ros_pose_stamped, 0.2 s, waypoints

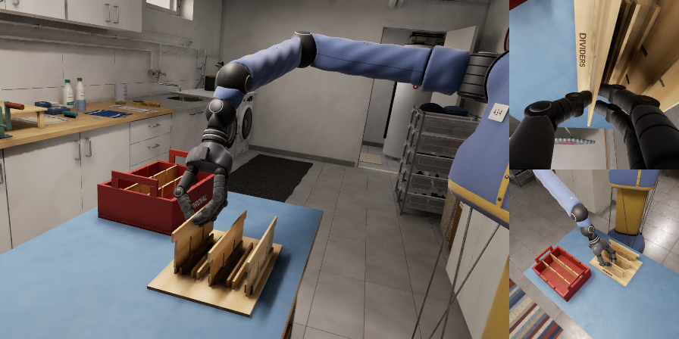R 868 2 974, 15 54 -83, -95 32 3, 0, tips 0 -13 176, 15 9 177, -15 9 178. Camera 847 785 1330, -12 -95 -29, -99 10 10
pose: {position: {x: 0.8682, y: 0.0020, z: 0.9736}, orientation: {x: -0.553, y: 0.780, z: 0.182, w: 0.228}}
gripper: {position: 0.0000}
thumb: {thumb_x: 0.0000, thumb_y: -0.0127, thumb_z: 0.1756}
index: {index_x: 0.0152, index_y: 0.0093, index_z: 0.1773}
middle: {middle_x: -0.0152, middle_y: 0.0085, middle_z: 0.1776}

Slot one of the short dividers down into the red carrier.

pose: {position: {x: 0.8689, y: 0.0029, z: 1.0232}, orientation: {x: -0.554, y: 0.780, z: 0.181, w: 0.227}}
thumb: {thumb_x: 0.0000, thumb_y: 0.0061, thumb_z: 0.1664}
index: {index_x: 0.0152, index_y: -0.0049, index_z: 0.1709}
middle: {middle_x: -0.0152, middle_y: -0.0063, middle_z: 0.1707}
